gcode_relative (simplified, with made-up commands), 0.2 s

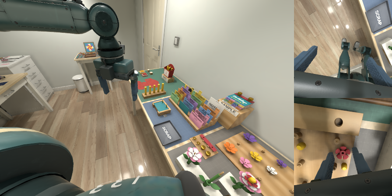R 289 -446 27, 0 0 -100, -88 48 0, 41. L 353 222 341, 0 0 -100, 0 -100 0, 110. Base. Camera 110 29 551, 74 27 -62, 34 -94 0

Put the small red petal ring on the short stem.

T1 G91 G1 X-0.2 Y-0.1 Z-4.7
